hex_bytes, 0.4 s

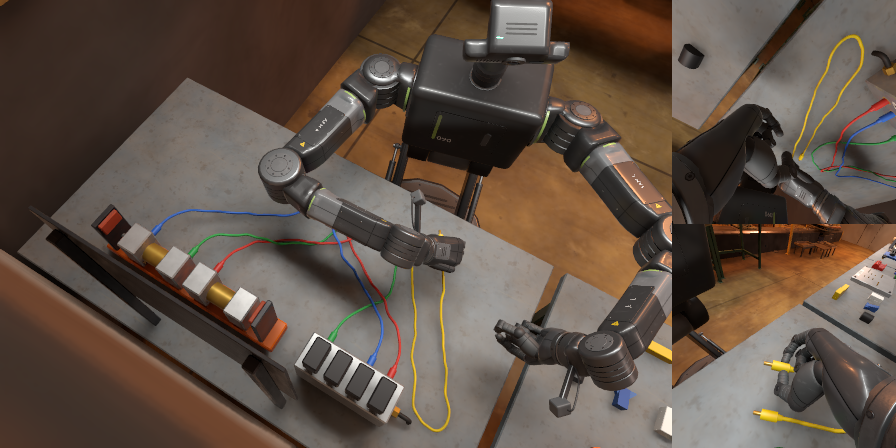R 266 1036 454, 6 91 42, 99 0 -16, 1, tips 17 34 106, 21 58 108, 7 43 66, -10 41 59, -21 40 53. L 332 942 233, -72 35 59, -34 -93 14, 14, tips 17 -26 107, 18 -68 108, 6 -43 74, -10 -41 66, -21 -39 60. Base. Camera 1943, 2 90 44, 100 -2 0

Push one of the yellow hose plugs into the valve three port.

8977F96B7800800800FFF80080080080080080080080E7DA8018067F17F78187E2800800800800800800DA1800800800800800800800800800800800800800800800800800800
